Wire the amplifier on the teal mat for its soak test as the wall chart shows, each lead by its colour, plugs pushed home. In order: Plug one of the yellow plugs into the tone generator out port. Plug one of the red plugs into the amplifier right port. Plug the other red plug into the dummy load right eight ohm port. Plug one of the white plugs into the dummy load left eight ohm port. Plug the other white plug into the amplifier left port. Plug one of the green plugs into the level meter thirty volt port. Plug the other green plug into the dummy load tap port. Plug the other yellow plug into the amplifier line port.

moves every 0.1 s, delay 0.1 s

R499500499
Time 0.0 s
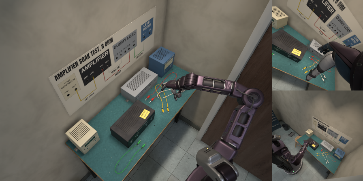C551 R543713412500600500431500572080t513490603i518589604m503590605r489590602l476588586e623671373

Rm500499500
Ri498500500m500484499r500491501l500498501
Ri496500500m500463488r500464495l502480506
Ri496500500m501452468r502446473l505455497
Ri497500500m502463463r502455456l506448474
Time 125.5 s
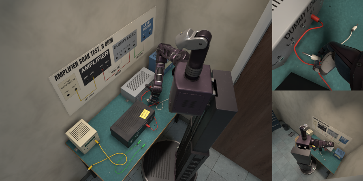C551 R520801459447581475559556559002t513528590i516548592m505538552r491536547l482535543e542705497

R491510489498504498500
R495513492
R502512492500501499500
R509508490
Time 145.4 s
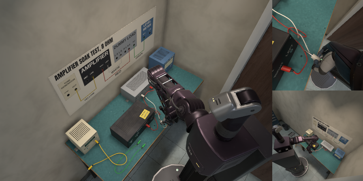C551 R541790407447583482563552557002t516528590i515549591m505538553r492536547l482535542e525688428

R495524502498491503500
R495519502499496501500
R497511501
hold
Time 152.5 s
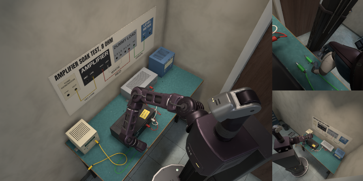C551 R504796371501596529591511460012t514522591i514557592m505536562r492534555l482533550e503705404

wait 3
R502503501500500501500
R503508502
R505514505
R506518506
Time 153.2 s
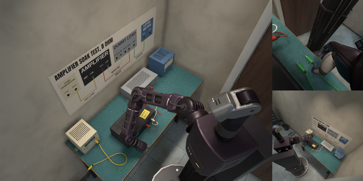C551 R505798372500596529591512460012t514522591i514557592m505536562r492534555l482533550e504705405

R505520506499501501500
R505521504
R503517502
R501512500
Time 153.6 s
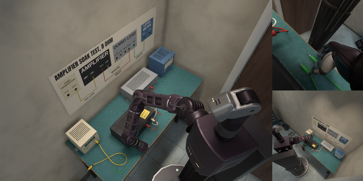C551 R507806375500596528591512459012t514522591i514557592m505536562r492534555l482533550e505709403

hold
R501502499
R501500499
hold
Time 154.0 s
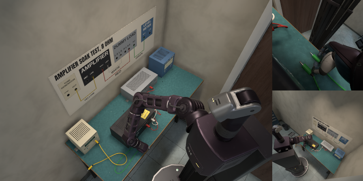C551 R507809375500596528590512459012t514522591i514557592m505536562r492534555l482533550e506712401

hold
Rt501505500i501495500
hold
Ri501495500
Ri500495500
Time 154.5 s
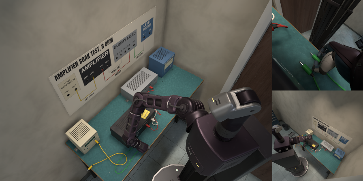C551 R507809375500596528590512459006t515526591i515553592m505536562r492534555l482533550e506712401

Rt500501500i500495500
Rt499496500i500495500
Rt500500499i501497499
Rt501508496i502492495m500500498r500500498l500500498
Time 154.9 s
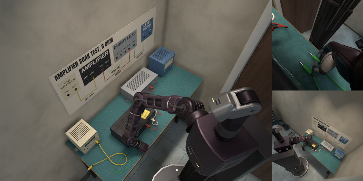C551 R507809375500596528590512459004t514525591i515548592m505536562r492534555l482533550e506712401

Rt502516492i503488491m500500497
Rt502516491i503487490r500500497
Rt502517491i503485490m500500497l500500498
Rm500500497r500500498
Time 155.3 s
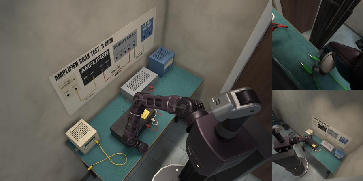C551 R507809375500596528590512459002t514527590i516547591m505536559r492534553l482533548e506712401

Rr500500498l501500498
Rm500500497r500500498l501501498
hold
R500499499t502517490m500500498r500500498l500500498
R500493499
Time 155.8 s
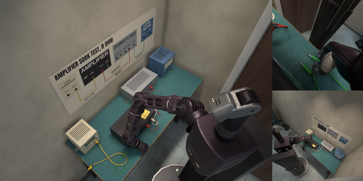C551 R507809375500596528590512459001t514527591i516547591m505536555r492534550l483534545e506711401

R499485499m500501498r500500498l500500498
R496475497
R492468493
R485461489r499501499l500501499e491479507
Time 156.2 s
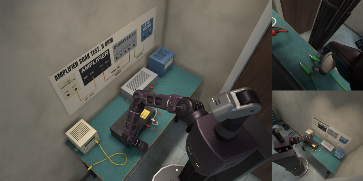C551 R506803374499596528590512459002t514527591i516547591m505537553r492534548l482534544e505708404

R479458485e488479503
R475458482
R473460480e486483495
R473463481e483481491
